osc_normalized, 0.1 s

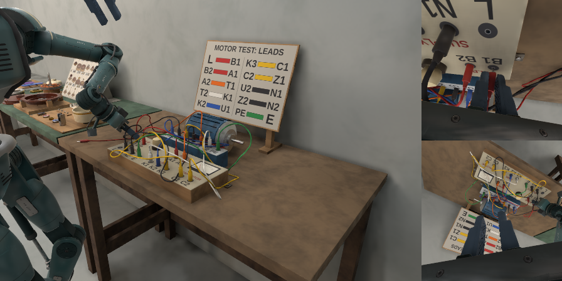R 426 -195 469, 35 34 -87, -93 19 -31, 20. L 395 185 73, 59 31 -75, -46 89 1, 11. Base. Camera 556 -858 456, 11 92 -37, 99 -11 0

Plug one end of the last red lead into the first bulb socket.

[0.000, 0.000, 0.000, 0.000, 0.000, 0.000, 0.63, 0.002, -0.001, -0.022, 0.000, 0.000, 0.000, 1.00, 0.000, 0.000, 0.000]
